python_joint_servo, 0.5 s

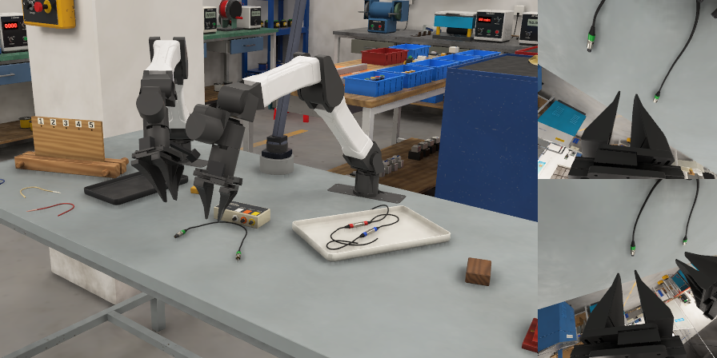R joints 30 39 68 39 85 26, 510 1 77, 45 35 -82, -18 94 30, 24. L joints 16 43 58 58 93 36, 543 139 69, 36 -6 -93, -30 94 -18, 24. Camera 1588 839 564, -83 -45 -31, -48 88 1
right.servo_j([0.529, 0.674, 1.184, 0.683, 1.490, 0.447])
right.gripper.move(0.024)
left.servo_j([0.286, 0.751, 1.010, 1.007, 1.616, 0.620])
left.gripper.move(0.024)

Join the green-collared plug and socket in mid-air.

right.servo_j([0.591, 0.834, 0.978, 0.729, 1.525, 0.495])
right.gripper.move(0.023)
left.servo_j([0.139, 0.709, 1.175, 0.910, 1.601, 0.621])
